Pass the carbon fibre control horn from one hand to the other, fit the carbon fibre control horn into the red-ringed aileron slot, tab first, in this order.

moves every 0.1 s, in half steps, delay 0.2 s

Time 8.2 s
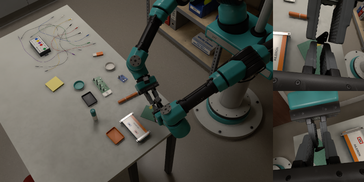C555 R512782430543550425413501450018 L512791430457546578587499549011

hold
hold
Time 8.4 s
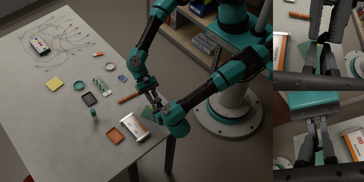C555 R512782430543550425413501450017 L512791430457546578587499549011

L500500500500500500513
hold
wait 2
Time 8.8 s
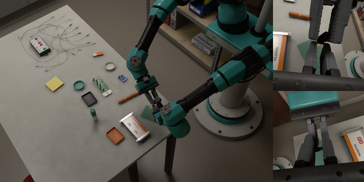C555 R512782430543550425413501450017 L512791430457546578587499549014

R500498500 L502500497
R499496502 L506498492
